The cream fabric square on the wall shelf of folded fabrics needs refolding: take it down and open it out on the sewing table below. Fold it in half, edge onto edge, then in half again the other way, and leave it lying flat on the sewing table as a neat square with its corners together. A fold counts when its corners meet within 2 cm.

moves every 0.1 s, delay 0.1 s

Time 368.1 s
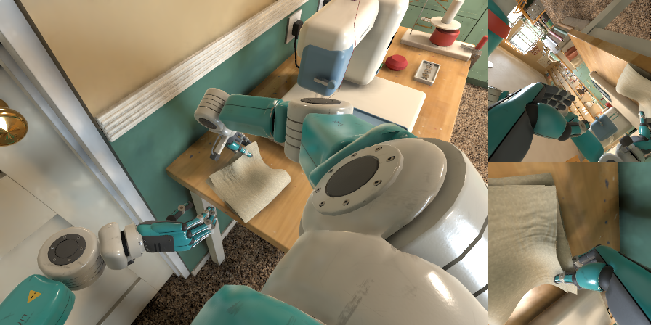C552 R500615347573567487451564558000t510522584i516532582m505532585r491531581l482530572e523561311 L481590296544526586411500545030t510489582i514449583m503449583r492449580l482447572e441568225 E445552

R500498499
R498497500
R498496501
R498496500
R498498500
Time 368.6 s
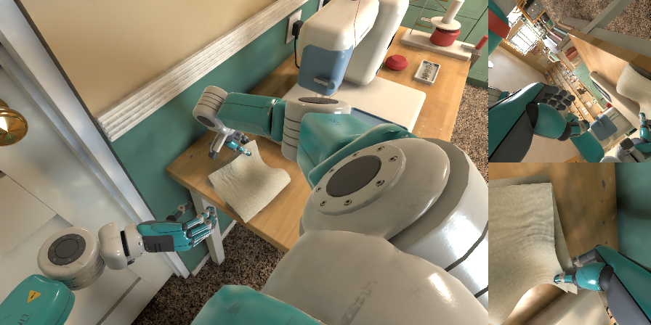C552 R499614347573567487451564559000t510522584i516532582m505532585r491531581l482530572e522560311 L481590296544526586411500545030t510489582i514449583m503449583r492449580l482447572e441568225 E445552

R498499500
R498500500500500499500
R499501500499500499500
R499502500
R499502500
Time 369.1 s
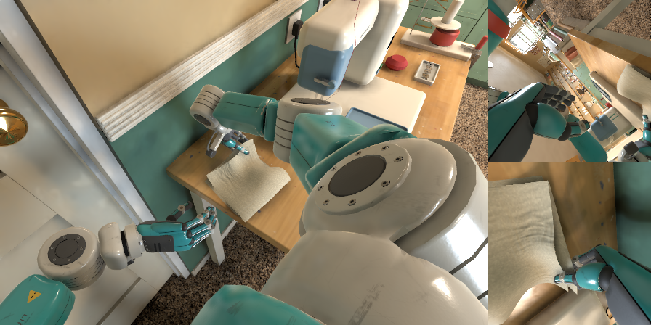C552 R498615348573567486451565558000t510522584i516532582m505532585r491531581l482530572e519561311 L481590296544526586411500545030t510489582i514449583m503449583r492449580l482447572e441568225 E445552

hold
hold
R500499498
hold
hold
hold
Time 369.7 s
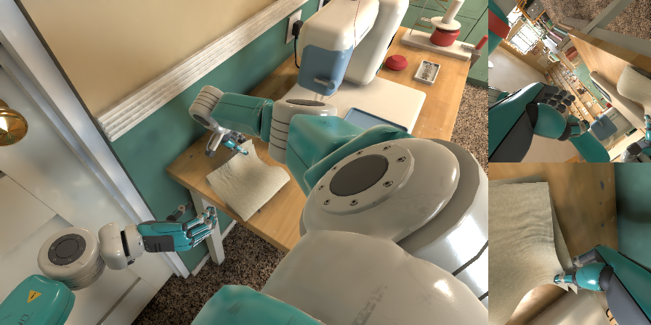C552 R497616349573567486451566558000t510522584i516532582m505532585r491531581l482530572e518561311 L481590296544526586411500545030t510489582i514449583m503449583r492449580l482447572e441568225 E445552

hold
R501498498
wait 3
R500500498
R500502498
R500502499
R501502499
R501502499
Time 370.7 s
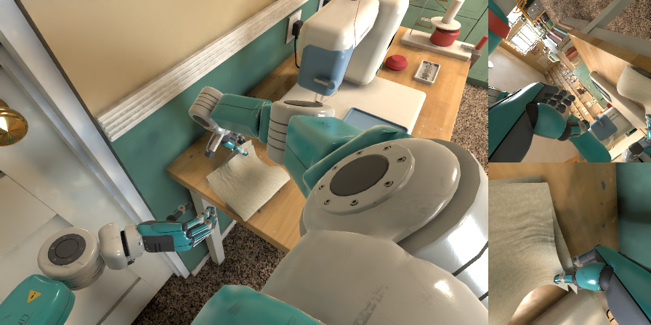C552 R497616349573567486451566558000t510522584i516532582m505532585r491531581l482530572e517561310 L481590296544526586411500545030t510489582i514449583m503449583r492449580l482447572e441568225 E445552

R501503499
hold
hold
hold
Rr500503500l499502500
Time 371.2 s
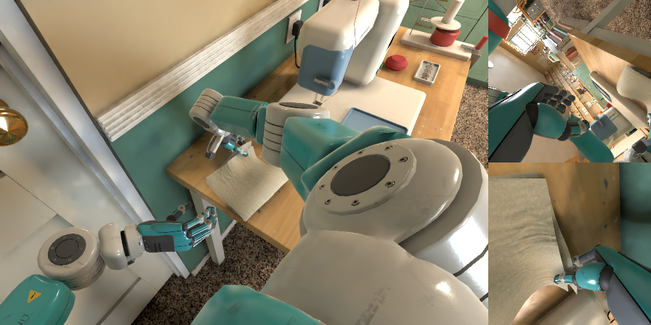C552 R497618350573567486451566558000t510522584i516532582m505532585r491531581l482530572e516562310 L481590296544526586411500545030t510489582i514449583m503449583r492449580l482447572e441568225 E445552

hold
Rr500503500l499502500
Rr500503500l500502500
Rr501503500l500502500
Rr501503500l500502500
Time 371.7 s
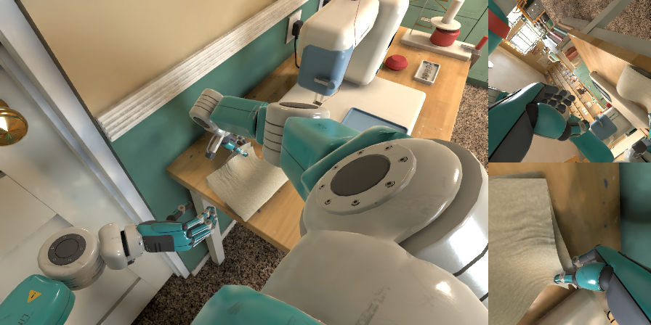C552 R497618350573567486451566558000t510522584i516531582m505532585r490535581l482533572e516562310 L481590296544526586411500545030t510489582i514449583m503449583r492449580l482447572e441568225 E445552

Rr501503500l500503500
Rr501503500
Rr501503500l500503500
Rr500503500l500504500
Rr500503500
Rr500503500l500504501
Rt501515496i498500500m497500497r500494499l500498500
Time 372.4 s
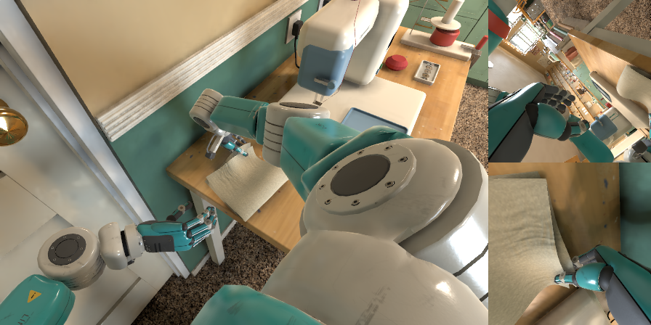C552 R497618350573567486451566558000t510522584i515531582m506533585r492541581l482538572e516562310 L481590296544526586411500545030t510489582i514449583m503449583r492449580l482447572e441568225 E445552

R500498498t500500497i498514500m497513497r500502499l500506500
Rt501494495i498519499m496515496
R501497498t501490495i497517497m497512497
Rt500493499i499505499m500503500
R501497497t500498502i501497501m501498501
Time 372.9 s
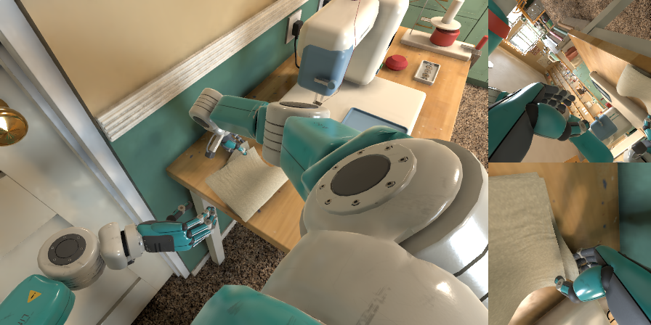C552 R497618350573567486451565558018t510520580i513548582m501547581r492544580l482545572e516562310 L481590296544526586411500545030t510489582i514449583m503449583r492449580l482447572e441568225 E445552

Rm501496502
Ri501496501
hold
R499498500501500501500i500499500
R496498501502501502500
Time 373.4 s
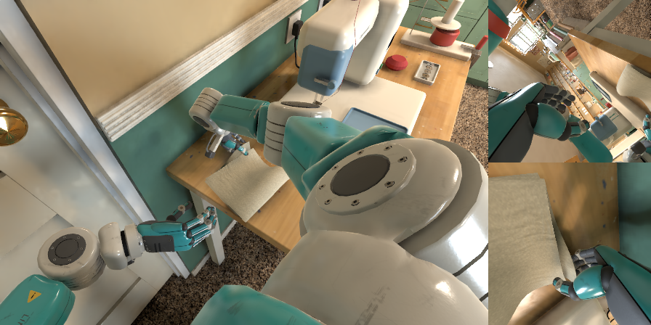C552 R497617350573567486451565558016t510518582i514544583m502544583r492545580l482546572e516562310 L481590296544526586411500545030t510489582i514449583m503449583r492449580l482447572e441568225 E445552

R495498501502501502500
R496498502502500502500
R496498502502500503500
R496497502502501503500
R495497502503501503500
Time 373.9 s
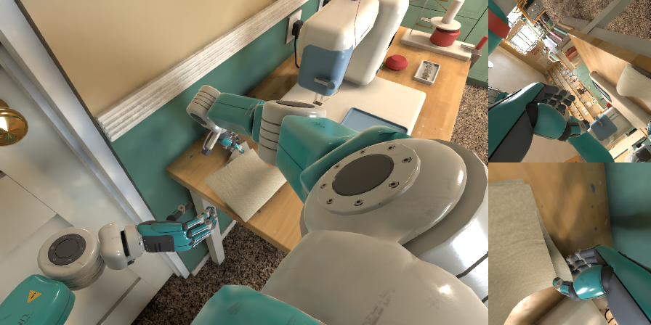C552 R494617352570570488449561560016t510517582i514544583m502544583r492545580l482546572e514561310 L481590296544526586411500545030t510489582i514449583m503449583r492449580l482447572e441568225 E445552

R495497502503501504500
R495496502503501505500
R495495502503501505500
R496493501504501505500
R497489500504501505500
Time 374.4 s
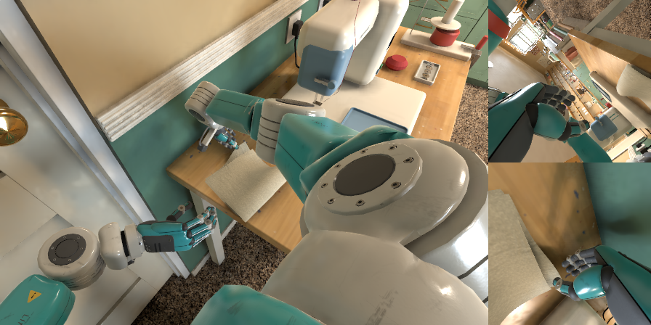C552 R491616354564576490446554565016t510517582i514544583m502544583r492545580l482546572e514561310 L481590296544526586411500545030t510489582i514449583m503449583r492449580l482447572e441568225 E445552

R498484499503501506500
R499480498503501506500
R501477496503502507500
R503476495503503508500
R506474493503506511500
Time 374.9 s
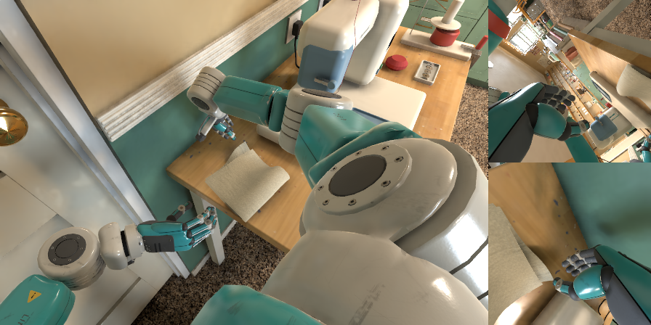C552 R490607354555583494442543569016t510517582i514544583m502544583r492545580l482546572e522558312 L481590296544526586411500545030t510489582i514449583m503449583r492449580l482447572e441568225 E445552

R508472492503508513500
R510471491503509514500
R509473491502509514500
R505483493501506509500
R502493496
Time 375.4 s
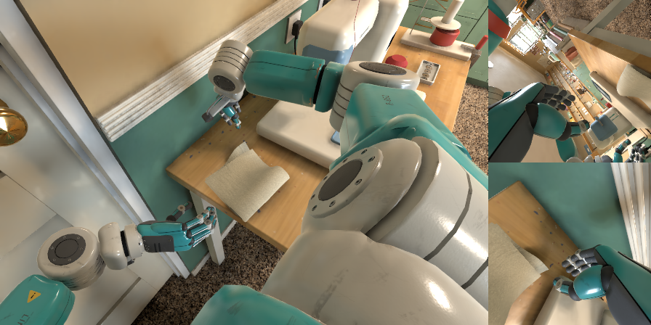C552 R493593351533594492444527579016t510517582i514544583m502544583r492545580l482546572e537550313 L480590296544526586411500545030t510489582i514449583m503449583r492449580l482447572e441568225 E445552

hold
hold
hold
hold
R504501500499507501500
R506502502498514503500e497501501
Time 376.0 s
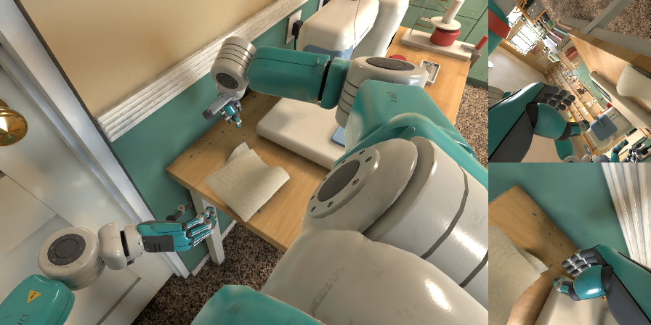C552 R493593350532594491445526579016t510517582i514544583m502544583r492545580l482546572e539548313 L480590296544526586411500545030t510489582i514449583m503449583r492449580l482447572e441568225 E445552

R507503503497518503500e497501501
R507503503497518503500
R507503502497518503500
R507503502497517503500
R507503502497517503500
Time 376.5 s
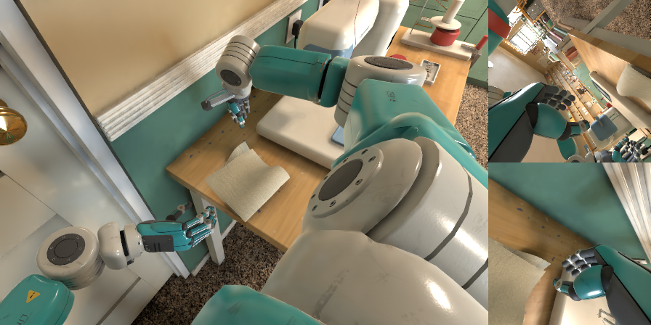C552 R496595352523595478469528591016t510517582i514544583m502544583r492545580l482546572e538548313 L480590296544526586411500545030t510489582i514449583m503449583r492449580l482447572e441568225 E445552

R507503502498518502500
R507503502498518502500
R507503503497517503500
R507503503497517503500
R507503502497517503500
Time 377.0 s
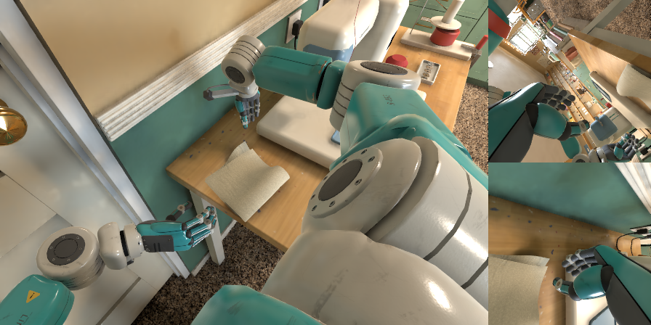C552 R499597354509594468498533595016t510517582i514544583m502544583r492545580l482546572e537550313 L480590296544526586411500545030t510489582i514449583m503449583r492449580l482447572e441568225 E445552

R507503501498518503500
R508503501498518503500
R508503502497517503500
R507503502497517503500
R507502502497517503500
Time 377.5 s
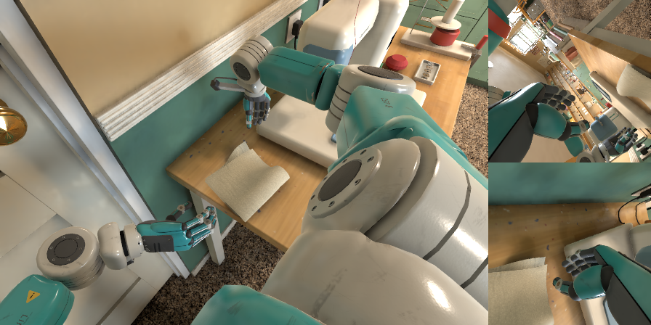C552 R502599356493592462526538589016t510517582i514544583m502544583r492545580l482546572e536551313 L480590296544526586411500545030t510489582i514449583m503449583r492449580l482447572e441568225 E445552

R507503501497517502500
R507503501497517502500
R507503501498518503500
R508503501498518503500
R508503501497517503500
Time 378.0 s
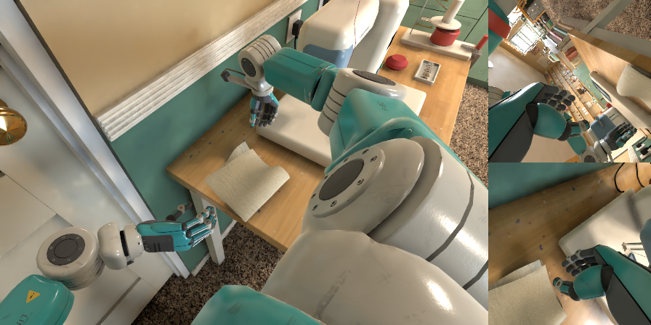C552 R505601358478590462548544576016t510517582i514544583m502544583r492545580l482546572e535553312 L480590296544526586411500545030t510489582i514449583m503449583r492449580l482447572e441568225 E445552

R507503501497517503500
R506502501498516502500
R504501500499510501500
hold
R501499497
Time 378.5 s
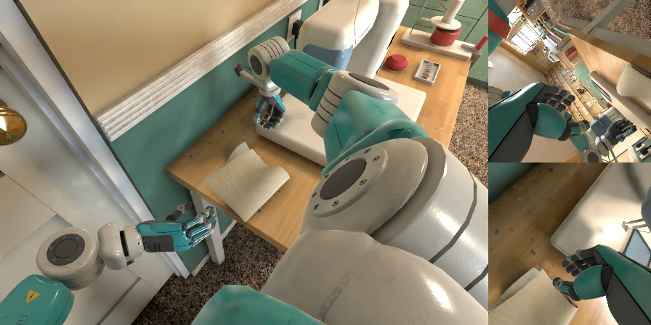C552 R508603360462587467566550556016t510517582i514544583m502544583r492545580l482546572e533554313 L480590296544526586411500545030t510489582i514449583m503449583r492449580l482447572e441568225 E445552

R501499497500500500500
R501499497501499500500t500494500i500506500m501507499r500506500l500506500
R503498493504493499500t500485500i500516500m501516499r500512500l500513500
R504497489508487498500m500514500r500513500
R505498487509484498500m500509500r500509500l501507499
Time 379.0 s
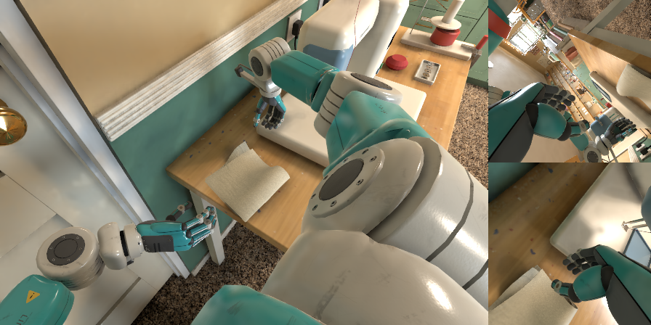C552 R508603359464588468564548559029t510512582i514551583m503551583r492551581l481553573e535553312 L480590296544526586411500545030t510489582i514449583m503449583r492449580l482447572e441568225 E445552

R505498486509483498500l501503499
R505498486509483498500l500502499
R505498486509483497500
R505498487510483497500
R505498487510483498500
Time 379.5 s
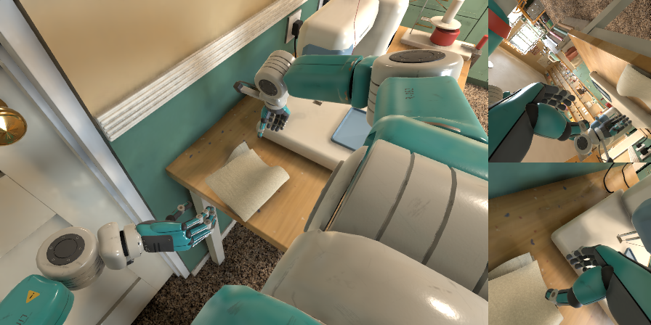C552 R510602354475593473547536581047t510503582i514560583m503560583r492559581l482560572e546543310 L480590296544526586411500545030t510489582i514449583m503449583r492449580l482447572e440568225 E445552

R505498486509483498500e496466503 Le502500502
R505498486509483498500
R505497486509483498500
R505498485509483498500
R505498486509484497500
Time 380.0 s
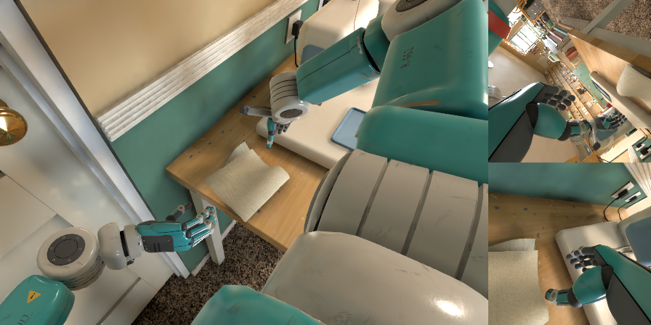C552 R513602348488598485517517597047t510502582i514560583m503560583r492559581l482559572e545527312 L480590296544526586411500545030t510489582i514449583m503449583r492449580l482447572e441568225 E445552

R506498487509484497500
R505498487509484498500
R505499486509483498500
R505499487510483498500
R505499487509483498500
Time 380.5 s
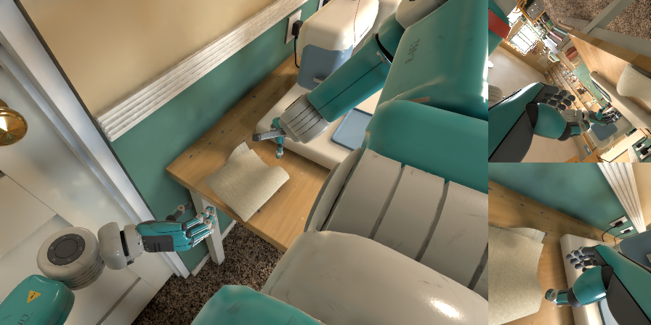C552 R515602342494600497491503600047t510502582i514560583m503560583r492559581l482559572e546523310 L480590296544526586411500545030t510489582i514449583m503449583r492449580l482447572e441568225 E445552

R505502488508486498500
R505507489506490498500
R505513490503494499500
R505518491
R504521492
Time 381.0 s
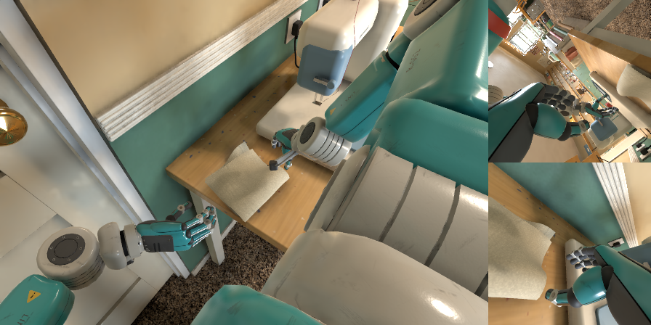C552 R518605336497600509466490594047t510502582i514560583m503560583r492559581l482559572e548525309 L480590296544526586411500545030t510489582i514449583m503449583r492449580l482447572e441568225 E445552

R504520492
R503512494
hold
hold
hold
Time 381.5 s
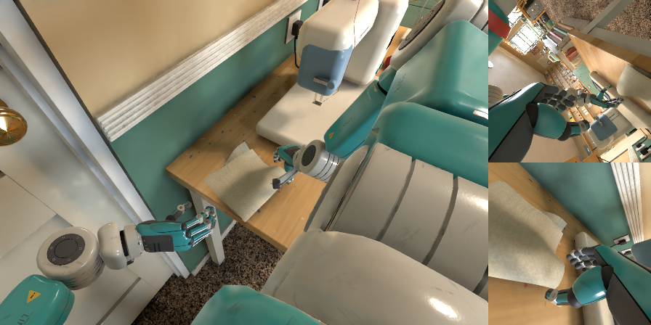C552 R520613334497600509466490593047t510502582i514560583m503560583r492559581l482559572e549532310 L480590296544526586411500545030t510489582i514449583m503449583r492449580l482447572e441568225 E445552

hold
hold
R500500500
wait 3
R499501501
R497503504
R496504505
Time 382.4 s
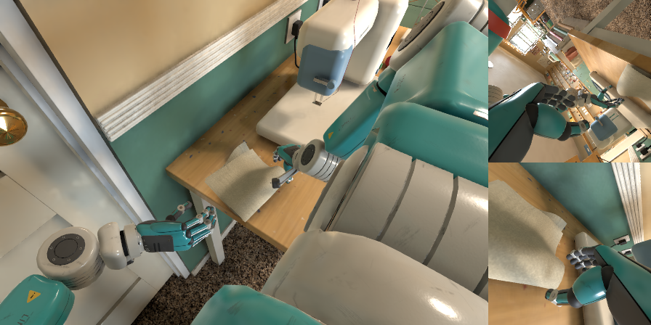C552 R519613334497600509466490593047t510502582i514560583m503560583r492559581l482559572e549533310 L480590296544526586411500545030t510489582i514449583m503449583r492449580l482447572e441568225 E445552

R497503505501500500500
R497502504
R497501503
R497500502
R497500502
